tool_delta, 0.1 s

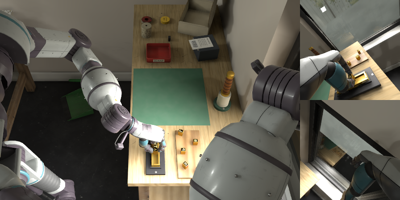R 345 654 402, 0 100 0, 98 0 18, 119, tips 21 -14 152, 30 130 154, 6 130 155. L 27 1178 675, 14 99 0, -99 14 -9, 4, tips 22 -41 152, 25 -75 154, 9 -56 78. Base. Camera 1244, 0 78 62, 100 -1 0

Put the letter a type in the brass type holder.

R500500499t500500500 L497501502500500499496t503480493i503521492m500500500 B500500500
